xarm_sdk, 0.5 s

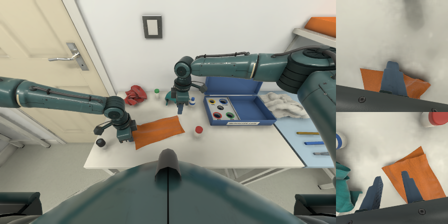R 492 -56 88, -1 1 -100, -100 -1 1, 36. L 368 173 13, 0 -1 -100, 97 26 0, 0. Base. Head 0 48. Camera 108 0 489, 67 0 -74, 0 -100 0
right.set_servo_cartesian([492.3, -56.4, 87.6, 179.4, 0.9, -89.7])
right.set_gripper_position(280)
left.set_servo_cartesian([368.1, 173.1, 13.3, 179.9, 0.4, 104.9])
left.set_gripper_position(0)
base.move(0.0, 0.0, 0.0)
head.move(0.0, 48.0)

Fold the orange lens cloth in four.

right.set_servo_cartesian([492.4, -56.3, 87.6, 179.3, 0.8, -89.8])
left.set_servo_cartesian([352.5, 168.0, 12.3, 180.0, 0.3, 104.9])
base.move(-0.2, 0.2, 0.0)
head.move(-0.1, 47.9)
